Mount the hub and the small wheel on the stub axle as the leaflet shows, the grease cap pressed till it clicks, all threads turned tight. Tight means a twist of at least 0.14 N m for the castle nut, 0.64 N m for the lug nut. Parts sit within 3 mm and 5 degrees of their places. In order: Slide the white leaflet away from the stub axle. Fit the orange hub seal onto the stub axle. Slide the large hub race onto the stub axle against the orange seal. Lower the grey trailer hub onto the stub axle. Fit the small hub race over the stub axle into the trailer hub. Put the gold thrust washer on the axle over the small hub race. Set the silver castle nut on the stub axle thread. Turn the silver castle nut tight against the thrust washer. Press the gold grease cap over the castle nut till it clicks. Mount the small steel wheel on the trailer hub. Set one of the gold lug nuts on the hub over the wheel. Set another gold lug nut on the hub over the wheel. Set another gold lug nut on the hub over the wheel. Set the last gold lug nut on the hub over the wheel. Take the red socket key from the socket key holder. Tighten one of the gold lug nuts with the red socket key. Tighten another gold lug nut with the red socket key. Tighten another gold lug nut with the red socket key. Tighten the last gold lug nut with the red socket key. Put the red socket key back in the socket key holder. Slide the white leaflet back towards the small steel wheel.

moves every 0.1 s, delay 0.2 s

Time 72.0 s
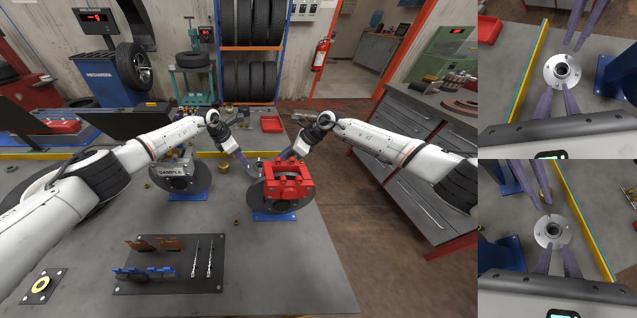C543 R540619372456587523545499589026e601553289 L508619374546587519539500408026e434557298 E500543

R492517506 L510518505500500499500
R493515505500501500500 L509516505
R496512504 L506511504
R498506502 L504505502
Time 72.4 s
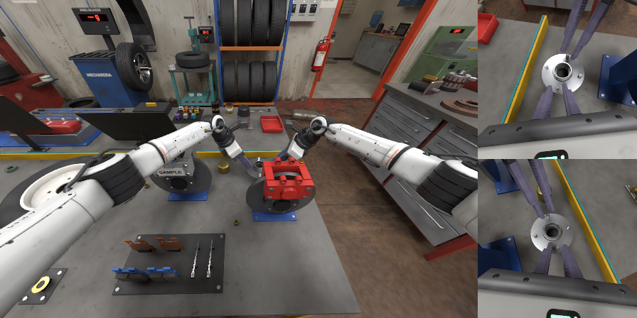C543 R537626374456587523545500589026e596556290 L511626375547586519539499408026e441559298 E500543

R499501501
L500500500
hold
R500500500
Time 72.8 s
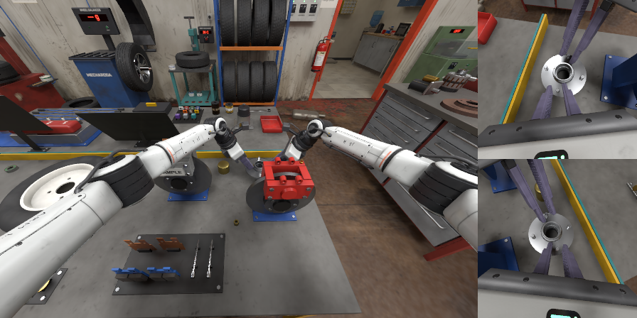C543 R536628375456587523546500589026e594558291 L513628376547586519539500408026e446559298 E500543

hold
hold
R500500500500500500474 L500500500500500500474
hold
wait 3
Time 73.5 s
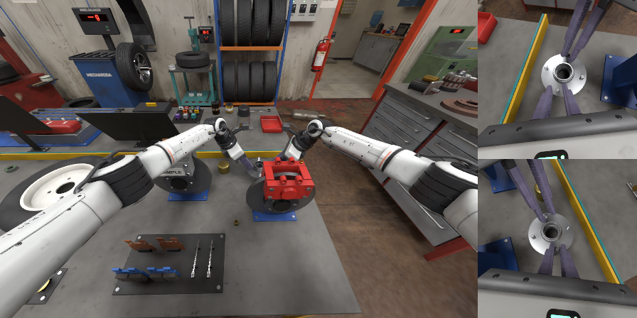C543 R536628375456587523546500589009e594558291 L513628376546586519539500408012e446559298 E500543

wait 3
R500496500 L500496500
R500492500 L500492500
R500485500 L500485500
R500478500 L500478500
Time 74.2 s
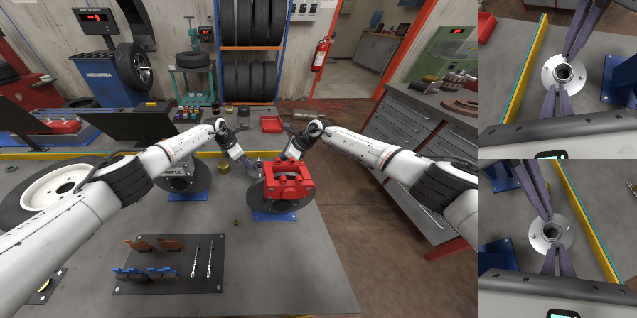C543 R536628375456587523546500589009e594557291 L512628376546587519539499408009e445559297 E500543

R500469498e507484501 L499469498501501500500
R499462496500501501500e511480498 L498462497
R497456491500504501500e515478496 L496456494500503500500
R495453485500506500500 L494453490500506500500
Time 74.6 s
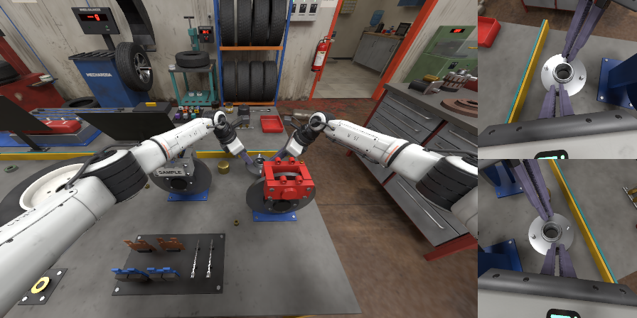C543 R535620374456587523546500589009e596553291 L512620375546587519538500408009e442556298 E500543

R494451483501506500500 L494452488500506499500
R494451482500506501500 L493452488500506499500
R493451483500506501500 L493451488500506500500
R494451483500506501500 L493451488500506500500
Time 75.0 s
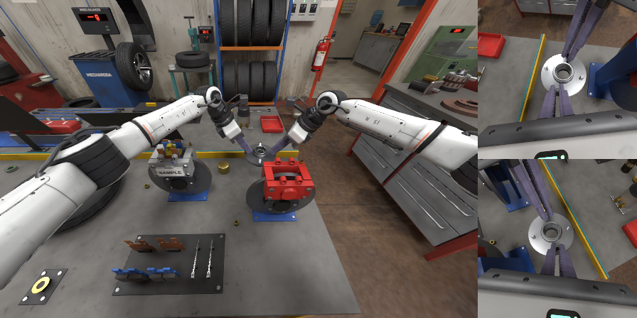C543 R533599368458587527554500584009e604541288 L510599371548587515531500405009e434546300 E500543

R494451483501505500500 L494452488501506500500
R494452483501506500500 L494452488501506500500
R493452482500506501500 L493452488500506500500
R493452481500506501500 L493452487500506499500
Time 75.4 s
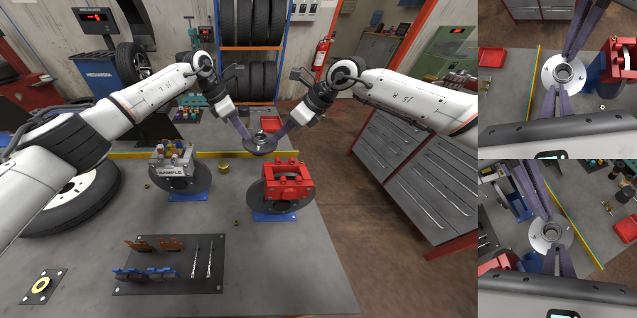C543 R530578361461587531562499579009e607532286 L508578366549587511521500402009e431536300 E500543

R491455477500506500500 L491455483500506499500
R488459472500506500500e499475495 L488459477500506500500
R485465465500506500500 L485465471500506500500
R483471460500506500500 L484471466500506500500
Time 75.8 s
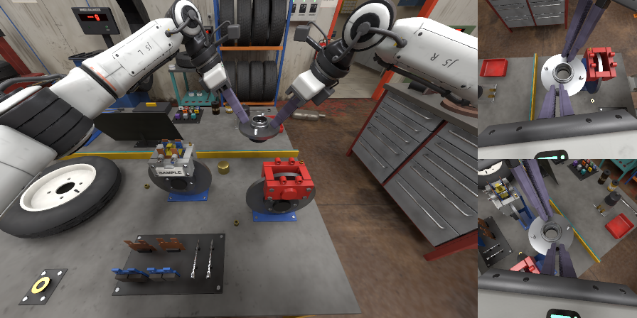C543 R527561354464587534568500573009e607525285 L505561361550586506513500401009e430529299 E500543

R481478457500506500500 L482478463500507500500
R480484455500506500500 L481484460500507500500
R480490455500505500500 L481490460500506499500
R482495459500505500500 L482495463499505499500
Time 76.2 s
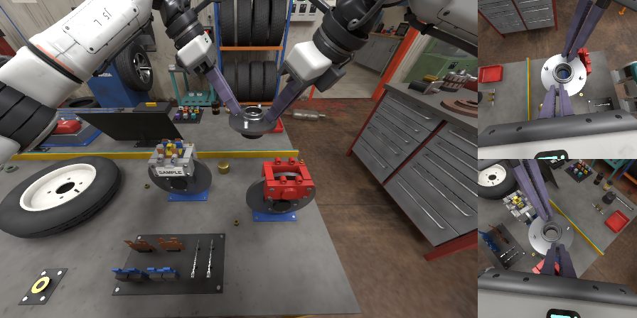C543 R520548337467587538575500566009e606515283 L499548347550587501502500400009e420526297 E500543

R487498470500504501500 L487498473499504500500
R493499481 L492499483
R498498491499501500500 L496499492499501500500
R500498497
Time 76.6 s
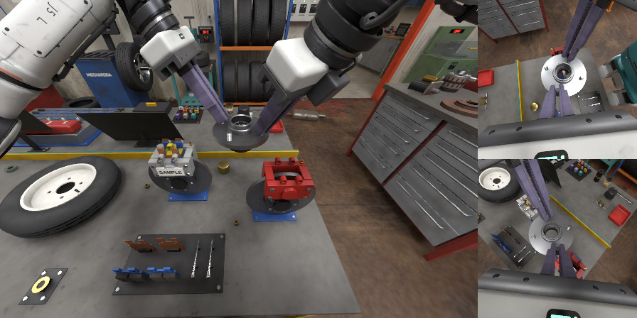C543 R512546321470586541580500560009e603510283 L492546331550587498494500400009e409528293 E500543

hold
hold
hold
B499500496
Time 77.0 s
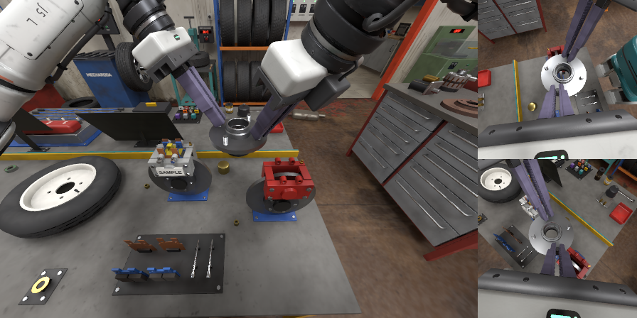C543 R511546318470587540581500559009e602509283 L491546329550587496493500400009e407529293 E500543

B498500490
L500498500 B497500483
B496500476
B495500470
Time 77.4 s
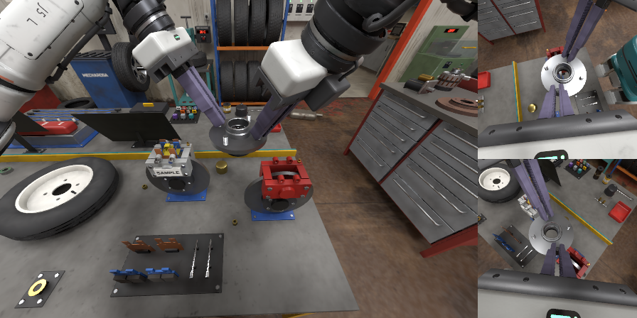C543 R511546318470587540581500559009e603509283 L491546329550587496493500400009e407529293 E500543

R502498500 L501498500 B494500463
B493500457
B492501451
R502498500 B492501446
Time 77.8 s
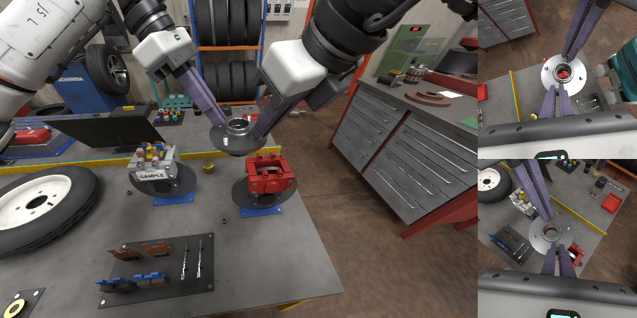C543 R511546318470587540581500559009e603509283 L491546329550587496493499400009e408529293 E500543

B491501441
B490500436
B489500432
L500497499 B488501428
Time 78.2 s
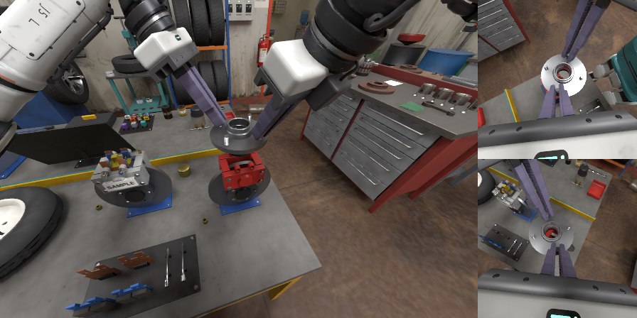C543 R511546318470587540580500559009e603509282 L491547329550587496494499400009e408529293 E500543

B487501425
B487501422
B487501421
B487501419
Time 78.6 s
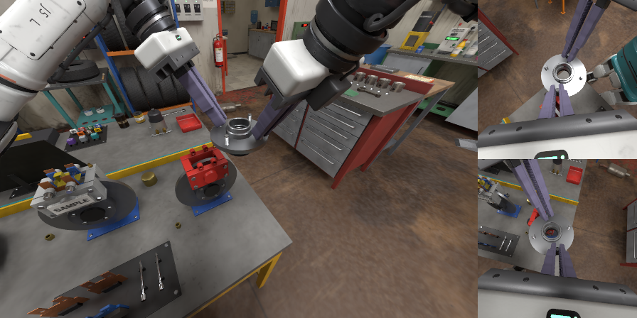C543 R511546318470587540580500559009e603509283 L491546329550587496494499400009e408529293 E500543

B487501418
R501497498 B487501417
B487501418
B487501419
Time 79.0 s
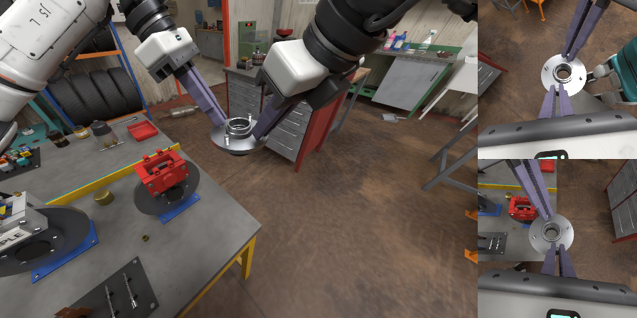C543 R511546318470587540581500559009e603509282 L491546329550587496493499400009e408529293 E500543

B487501420
B487501422
B487501425
B488501429
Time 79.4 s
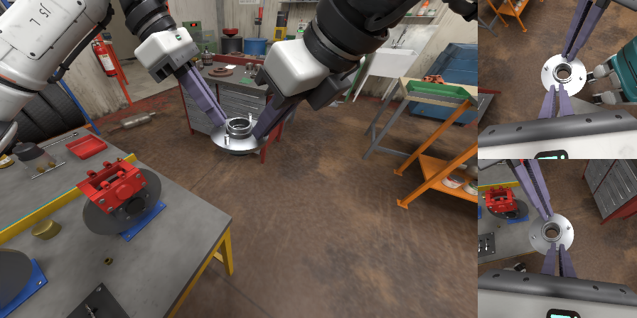C543 R511546318470587540581500559009e603509282 L491546329550587496493499400009e408529293 E500543

B489501432
R500498499 B490500436
B491500440
B491500446
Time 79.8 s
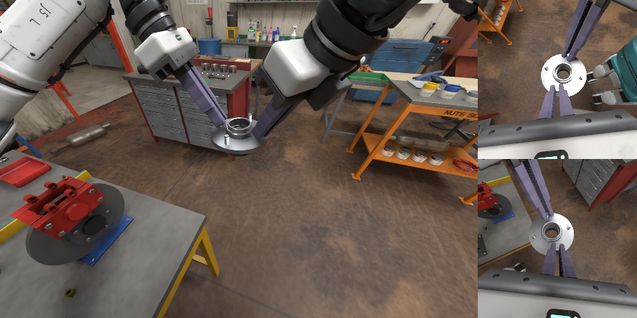C543 R511546318470587540580500559009e603509282 L491546329550587496493499400009e408529293 E500543

R500498499 B492501451
B493501457
B494500463
R500498499 L498498500 B495500469
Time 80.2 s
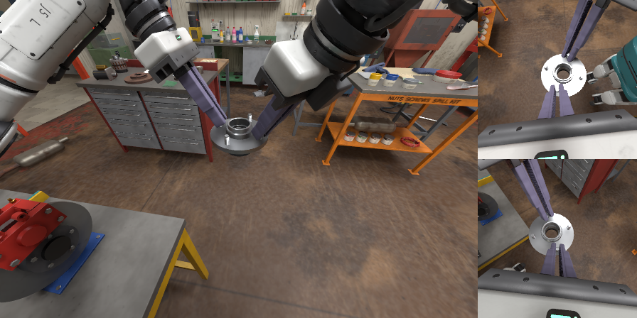C543 R511546318470587540580501559009e602509285 L491546329550587496493499400009e406529292 E500543

B496500476
B497500483
R499498499 L497497500 B498500490
hold
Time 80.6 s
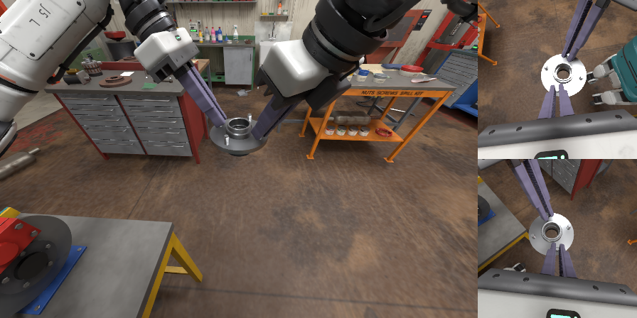C543 R511546318470587540581500559009e602509283 L491546329550587496493499400009e407529292 E500543

B498500500
B494500500
B489500500
R501497497 B484500500
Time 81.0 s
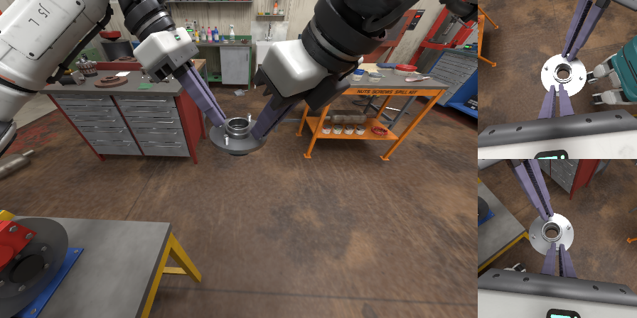C543 R511546318470587540581501559009e603509282 L491547329550587496493499400009e408529292 E500543

L499497498 B480500500
B477500500
B473500500
B468500499
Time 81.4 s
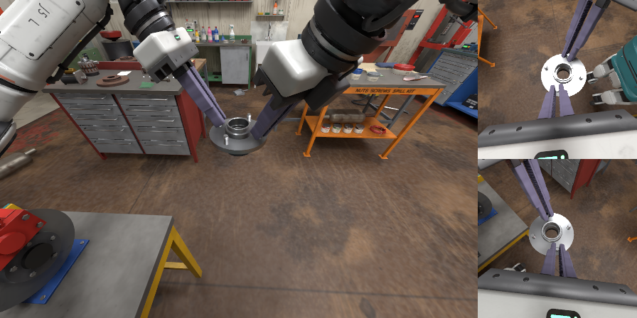C543 R511546318470587540580500559009e603509284 L491547329550587496493499400009e407529294 E500543

B464500499
B461500500
B457500500
B454500500
